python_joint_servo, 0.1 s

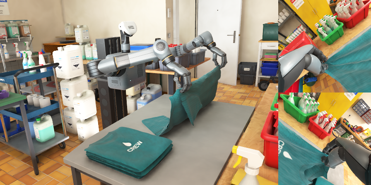R joints 70 85 -51 103 80 -72 37, 639 -336 277, 0 -1 -100, 100 0 0, 1, tips 18 43 121, 25 60 124, 6 61 124, -13 56 121. L joints 66 75 -44 106 71 -80 46, 638 261 276, 0 -1 -100, -100 1 0, 1, tips 17 -43 121, 25 -60 124, 6 -61 124, -13 -56 121. Torso joints 529. Base. Camera 1086 -1320 597, -55 78 -29, 82 57 -6
right.servo_j([1.213, 1.481, -0.885, 1.792, 1.388, -1.254, 0.646])
right.gripper.move(0.001)
right.move_thumb(0.018, 0.043, 0.121)
right.move_index(0.025, 0.060, 0.124)
right.move_middle(0.006, 0.061, 0.124)
right.move_ring(-0.013, 0.056, 0.121)
left.servo_j([1.158, 1.302, -0.759, 1.855, 1.246, -1.397, 0.796])
left.gripper.move(0.001)
left.move_thumb(0.017, -0.043, 0.121)
left.move_index(0.025, -0.060, 0.124)
left.move_middle(0.006, -0.061, 0.124)
left.move_ring(-0.013, -0.056, 0.121)
torso.move(0.529)
base.move(0.000, 0.000, 0.000)

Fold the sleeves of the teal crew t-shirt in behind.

right.servo_j([1.254, 1.475, -0.863, 1.771, 1.415, -1.312, 0.628])
right.gripper.move(0.000)
right.move_thumb(0.021, 0.068, 0.108)
right.move_index(0.024, 0.044, 0.117)
right.move_middle(0.006, 0.052, 0.120)
left.servo_j([1.202, 1.300, -0.739, 1.836, 1.278, -1.447, 0.779])
left.gripper.move(0.000)
left.move_thumb(0.021, -0.069, 0.108)
left.move_index(0.024, -0.042, 0.117)
left.move_middle(0.006, -0.050, 0.120)
left.move_ring(-0.013, -0.055, 0.121)
